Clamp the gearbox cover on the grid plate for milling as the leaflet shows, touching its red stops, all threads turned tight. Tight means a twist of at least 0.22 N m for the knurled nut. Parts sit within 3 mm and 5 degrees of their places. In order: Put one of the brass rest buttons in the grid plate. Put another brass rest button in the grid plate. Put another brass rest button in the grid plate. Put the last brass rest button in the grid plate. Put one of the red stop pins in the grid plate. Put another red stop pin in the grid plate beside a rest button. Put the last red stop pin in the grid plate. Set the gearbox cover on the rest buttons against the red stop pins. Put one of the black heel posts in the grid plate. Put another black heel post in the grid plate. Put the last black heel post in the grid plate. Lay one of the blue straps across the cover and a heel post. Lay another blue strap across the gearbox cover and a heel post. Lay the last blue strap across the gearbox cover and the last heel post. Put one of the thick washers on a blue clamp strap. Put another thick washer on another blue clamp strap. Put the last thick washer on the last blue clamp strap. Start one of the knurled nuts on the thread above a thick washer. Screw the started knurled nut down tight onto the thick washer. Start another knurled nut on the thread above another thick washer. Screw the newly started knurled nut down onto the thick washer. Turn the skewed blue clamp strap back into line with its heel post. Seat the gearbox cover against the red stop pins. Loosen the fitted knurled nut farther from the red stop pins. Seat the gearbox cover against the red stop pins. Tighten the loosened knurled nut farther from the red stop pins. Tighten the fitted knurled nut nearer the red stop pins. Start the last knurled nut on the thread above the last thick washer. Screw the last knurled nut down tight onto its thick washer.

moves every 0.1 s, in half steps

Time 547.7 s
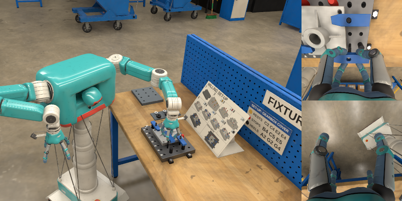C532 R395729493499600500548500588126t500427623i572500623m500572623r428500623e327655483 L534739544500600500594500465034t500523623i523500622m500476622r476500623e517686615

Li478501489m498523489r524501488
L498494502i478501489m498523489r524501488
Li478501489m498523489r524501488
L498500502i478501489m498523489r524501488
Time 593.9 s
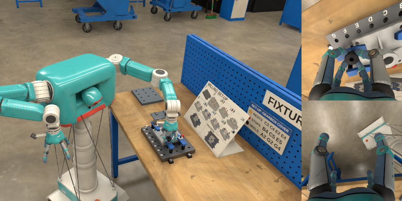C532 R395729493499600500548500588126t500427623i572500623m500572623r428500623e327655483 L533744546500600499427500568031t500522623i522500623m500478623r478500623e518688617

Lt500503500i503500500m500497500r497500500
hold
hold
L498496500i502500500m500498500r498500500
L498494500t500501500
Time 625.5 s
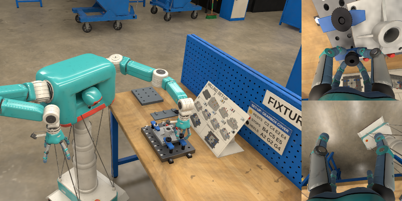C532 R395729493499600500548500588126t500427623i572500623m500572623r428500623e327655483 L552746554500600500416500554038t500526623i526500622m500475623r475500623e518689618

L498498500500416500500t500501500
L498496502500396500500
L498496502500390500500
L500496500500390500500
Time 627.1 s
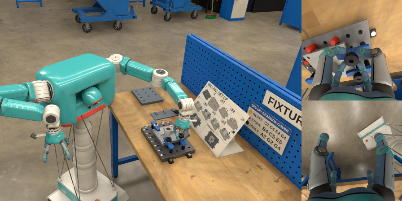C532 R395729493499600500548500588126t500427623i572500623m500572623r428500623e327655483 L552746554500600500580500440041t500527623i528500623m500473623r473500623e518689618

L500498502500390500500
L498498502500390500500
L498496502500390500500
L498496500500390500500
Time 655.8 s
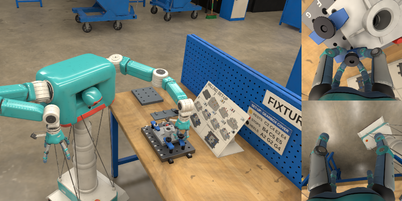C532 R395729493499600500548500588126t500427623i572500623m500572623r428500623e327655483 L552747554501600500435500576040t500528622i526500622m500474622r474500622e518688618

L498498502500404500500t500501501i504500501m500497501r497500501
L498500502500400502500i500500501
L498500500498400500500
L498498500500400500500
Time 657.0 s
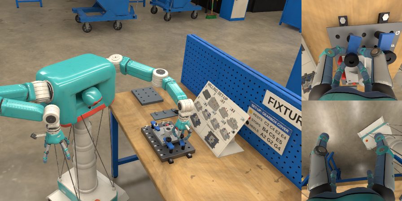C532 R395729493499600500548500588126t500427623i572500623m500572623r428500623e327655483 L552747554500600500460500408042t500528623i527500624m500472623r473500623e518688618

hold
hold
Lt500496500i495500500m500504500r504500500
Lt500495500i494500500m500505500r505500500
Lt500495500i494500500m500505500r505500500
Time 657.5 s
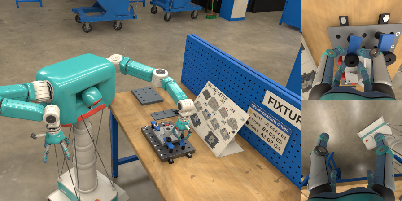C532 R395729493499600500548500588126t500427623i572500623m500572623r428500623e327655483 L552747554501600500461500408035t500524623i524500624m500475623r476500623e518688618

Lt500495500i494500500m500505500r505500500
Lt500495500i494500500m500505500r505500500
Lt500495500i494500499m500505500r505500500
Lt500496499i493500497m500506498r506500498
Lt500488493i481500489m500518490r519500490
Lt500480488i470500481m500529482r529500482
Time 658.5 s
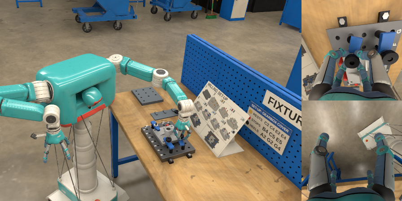C532 R395729493499600500548500588126t500427623i572500623m500572623r428500623e327655483 L552748554501600500448500414021t500518622i516500621m500484621r483500622e519688619

L496490501500608502500i472500482m500526484
L498490502502612500500
L498490502500614500500m500525484r526500483
L498490502500604500500
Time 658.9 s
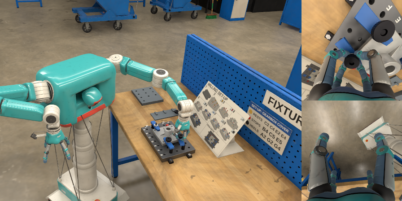C532 R395729493499600500548500588126t500427623i572500623m500572623r428500623e327655483 L551748554500600500402500478020t500517621i515500621m500484621r484500621e519689619

L498488502500566500500
L498488502500526500500
Li473501483m500526482
hold
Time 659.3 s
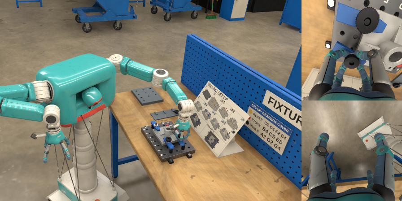C532 R395729493499600500548500588126t500427623i572500623m500572623r428500623e327655483 L551748554500600500400500507020t500517621i515500621m500484621r484500621e519689619

L498488502500506500500
L498488502500536500500i474501484r525501484
L498488502500566498500
L498490502500582498500t500480488i473501484r525501484
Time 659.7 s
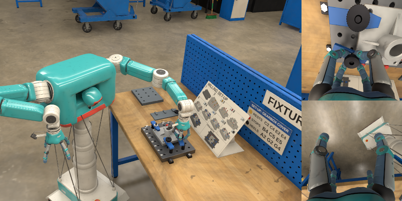C532 R395729493499600500548500588126t500427623i572500623m500572623r428500623e327655483 L552748554500600500405500531021t500517622i516500621m500484622r484500621e519689619

L498490500500584500500i473501483r525501484
L498490500502584502500i472501483r525501484
L498490500500580502500i472501482r525501484
L498486500500552500500t500481489i472500481r526500482
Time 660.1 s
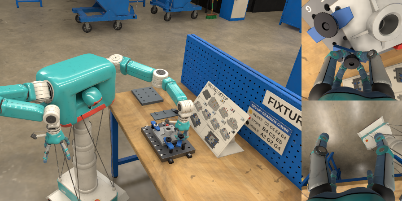C532 R396729493499600500548500588126t500427623i572500623m500572623r428500623e327655483 L551749554500600500439500579017t500516621i514500621m500486621r486500621e519689619

hold
L498486500500504500500i475500483r525500483
hold
hold
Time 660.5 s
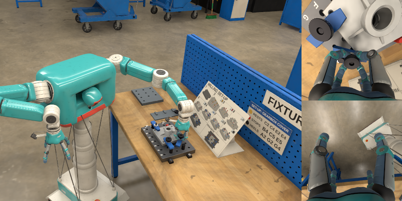C532 R396729493499600500548500588126t500427623i572500623m500572623r428500623e327655483 L551749554500600500446500584017t500516621i514500621m500486621r486500621e518689618

L498486500500504498500t500486492i480500488m500519488r520500488
L498486500500508498500t500495498i493500497m500507497r507500497
L498486500500510500500t500501500i501500500m500499500r499500500
L498488502500508500500t500502500i502500500m500498500r498500500
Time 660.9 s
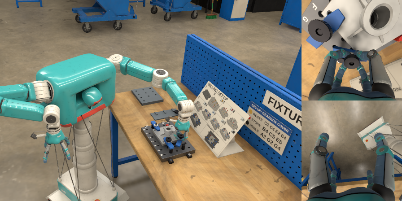C532 R395729493499600500548500588126t500427623i572500623m500572623r428500623e327655483 L552748554500600500449500586020t500518622i516500622m500484622r484500621e518689618

L498488500500506498500t500503499i502500499m500498499r498500499
L496490501500498498500t500503499i502500499m500497499r497500499
L497492503500462500500t500507500i508500500m500493500r493500500
L497494503498424500500t500508501i509500500m500491501r492500501
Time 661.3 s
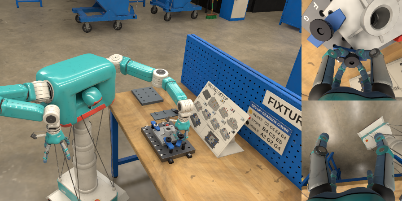C532 R395729493499600500548500588126t500427623i572500623m500572623r428500623e327655483 L552748554501600500442500581031t500523622i521500622m500479622r479500622e519688618

L497496503498404500500t500507501i509500500m500491501r492500501
L498500502500400502500t500502501i505500501m500495501
L498500502500400502500i501500501m500499501r498500501
L498498500500400500500r501500501
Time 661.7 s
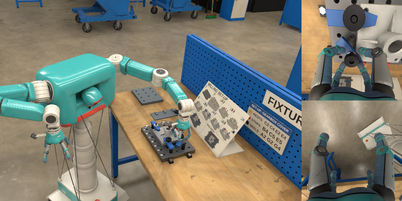C532 R395729493499600500548500588126t500427623i572500623m500572623r428500623e327655483 L551747554500600500402500522043t500528623i529500623m500471623r472500623e519688619

L498498502500400500500
L498500502500400500500
L498500500500400500500
L498498500500400500500
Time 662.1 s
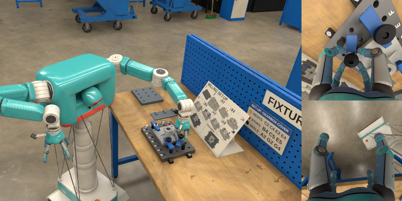C532 R395729493499600500548500588126t500427623i572500623m500572623r428500623e327655483 L551748554500600500413500450042t500528623i527500623m500472623r473500624e519688619

L498496500500400500500
L498496502500406500500
L498496502500440500500
hold
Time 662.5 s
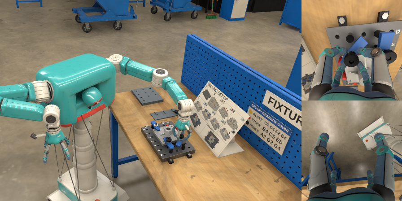C532 R395729493499600500548500588126t500427623i572500623m500572623r428500623e327655483 L551747554500600500459500409041t500528623i527500623m500473623r473500624e518688618

L500498500
hold
hold
Lt500496500i496500500m500504500r505500499
Li495500500m500505500r506500499
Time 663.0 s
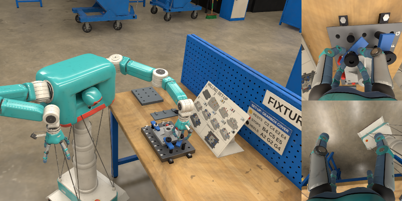C532 R395729493499600500548500588126t500427623i572500623m500572623r428500623e327655483 L551747554500600500460500408041t500528623i527500623m500473623r473500624e518688618

Lt500496500i495500500r506500500
Lt500496500i495500500m500505500r505500500
Lt500496500i495500500m500505500r505500500
Lt500496500i495500500m500505500r505500500
Lt500495500i499500500m500500499r501500500
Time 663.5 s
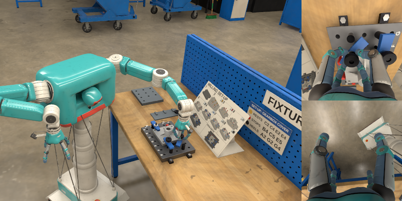C532 R395729493499600500548500588126t500427623i572500623m500572623r428500623e327655483 L551747554500600500460500408028t500521623i521500624m500480624r480500624e518688618

Lt500492496i488500494m500512494r512500494
Lt500484491i476500486m500524486r524500485
Lt500479486i468500478m500533478r532500477
L498492502498506498500t500480488i471500481m500529481r529500480
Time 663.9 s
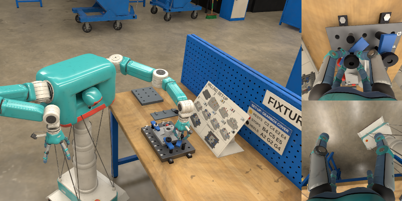C532 R396729493499600500548500588126t500427623i572500623m500572623r428500623e327655483 L551749554500600501460500408019t500517621i515500621m500485620r485500621e518689618

L498488502498544498500t500482489i475500483m500526484r526500483
L498486502500586500500r525500484
L498486500500608500500i474500483
L500488500500612498500m500525484
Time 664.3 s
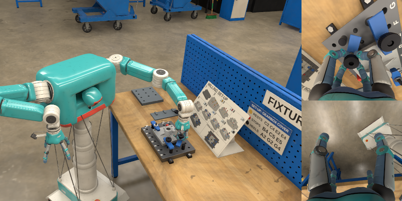C532 R396729493499600500548500588126t500427623i572500623m500572623r428500623e327655483 L551749554500600500414500450018t500516621i515500621m500485621r486500620e519689618

L498488500500612498500
L498486500500604500500
L498486500500566500500
L498486500498526500500
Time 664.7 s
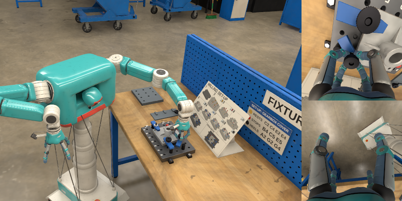C532 R396729493499600500548500588126t500427623i572500623m500572623r428500623e327655483 L551749554500600500400500507018t500516621i515500621m500485621r486500620e519689619

hold
hold
L498486500500500498500t500486493i479500488m500520489r519500490
Lt500495498i492500497m500507497r507500497
Lt500501500i501500500m500499500r499500500
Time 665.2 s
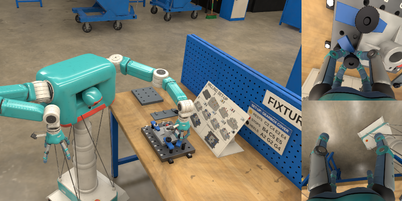C532 R396729493499600500548500588126t500427623i572500623m500572623r428500623e327655483 L551749554500600500400500508019t500517621i516500622m500485621r486500620e519689619

Lt500502500i502500500m500498500r498500500
Lt500503499i503500499m500498499r498500500
Lt500503499i503500499m500498499r497500499
Lt500509501i510500500m500490500r490500501
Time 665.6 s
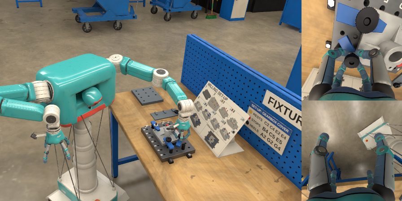C532 R395729493499600500548500588126t500427623i572500623m500572623r428500623e327655483 L551748554500600499400500508027t500521621i520500622m500480622r481500622e519688619

Lt500511501i512500500m500488500r488500501
L497494503502500500500t500510502i512500501m500488501r488500501
Lt500504501i506500501m500493501r493500501
Li502500501m500498501r497500501
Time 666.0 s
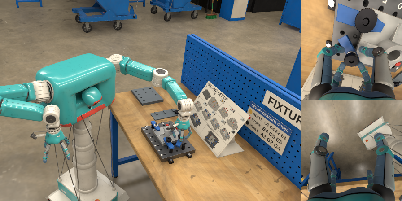C532 R395729493499600500548500588126t500427623i572500623m500572623r428500623e327655483 L551747554501600500400501508050t500532623i532500623m500469623r469500623e519688619

Lt500499500r500500501
Li499500500r501500500
hold
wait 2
L498494500t500503500i503500500m500497500r496500500
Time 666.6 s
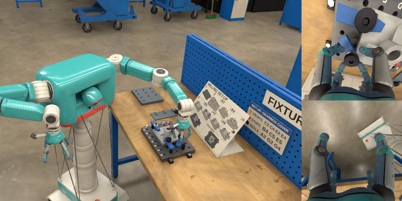C532 R395729493499600500548500588126t500427623i572500623m500572623r428500623e327655483 L551747554501600500400501508049t500531623i531500623m500469623r470500623e519688619

L498490500t500505500i504500500m500495500r493500501
L500480500i504500500
L500472502m500497500r497500500
L498466502
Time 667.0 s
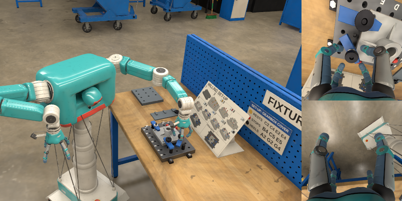C532 R395729493499600500548500588126t500427623i572500623m500572623r428500623e327655483 L551743554501600500400501508058t500536623i535500623m500464623r464500623e519686619

L498466500
L498468500
L498474500
L498484502
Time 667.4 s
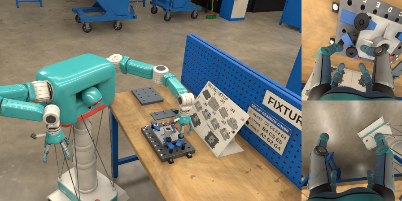C532 R395729493499600500548500588126t500427623i572500623m500572623r428500623e327655483 L551738554501600500400501508058t500536623i535500623m500464623r464500623e519683619

hold
L500496500
hold
hold
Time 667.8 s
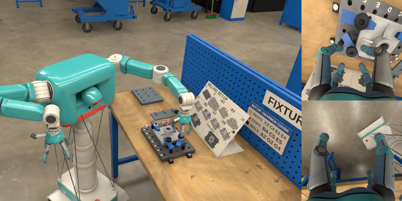C532 R395729493499600500548500588126t500427623i572500623m500572623r428500623e327655483 L551737554500600500400500508058t500536623i535500623m500464623r464500623e519683619

L498486502
L498476502
L498480500
L498490500
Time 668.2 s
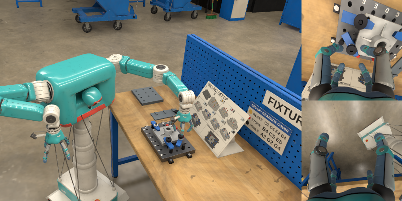C532 R395729493499600500548500588126t500427623i572500623m500572623r428500623e327655483 L551734554501600500400501508058t500536623i535500623m500464623r464500623e519681619

hold
hold
B504500500
B517500500
B531500500
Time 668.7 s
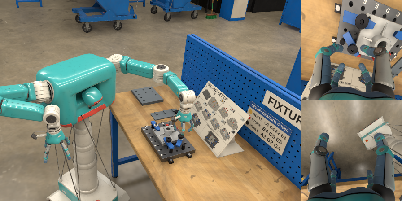C532 R396729492499600500548500588126t500427623i572500623m500572623r428500623e329655481 L552734554501600500400501508058t500536623i535500623m500464623r464500623e521681617

B538500499
B537500499
B527500499
hold
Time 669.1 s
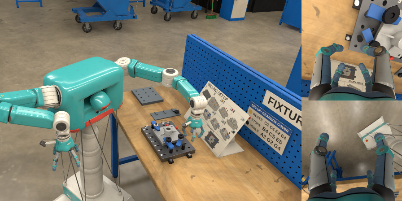C532 R409729482499600501548500588126t500427623i572500623m500572623r428500623e340655472 L565735543500600500400500508058t500536623i535500623m500464623r464500623e532681608

hold
hold
hold
hold
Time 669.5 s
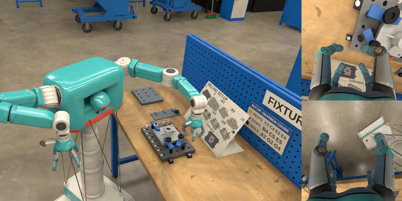C532 R410729481499600500548500588126t500427623i572500623m500572623r428500623e341655471 L565734543501600500400500508058t500536623i535500623m500464623r464500623e533681607

hold
hold
hold
hold
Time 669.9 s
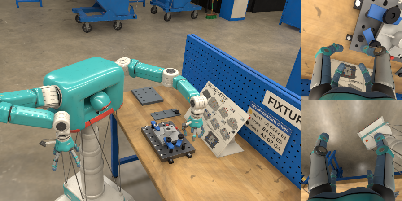C532 R409729481499600500548500588126t500427623i572500623m500572623r428500623e341655471 L565734543501600500400501508058t500536623i535500623m500464623r464500623e533681607

L498498502500494500500t500499500i498500500m500502500r502500500
L495496503502488498500t500495499i492500498m500508498r507500498
L493496506502476498500t500498499i497500499m500504499r503500499
L491496506503464497500t500500501i501500500m500499500r499500500
